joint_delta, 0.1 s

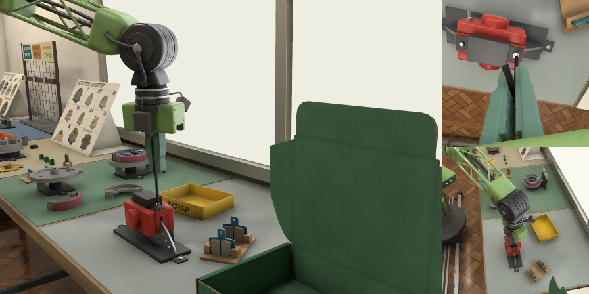R joints 5 46 66 1 68 100, 1031 -89 156, 1 2 -100, 96 -28 1, 4. Torso joints 538. Base. Camera 1286 -922 395, -15 97 -21, 99 15 -2

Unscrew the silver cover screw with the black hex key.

R500500499498497703496 B500500500
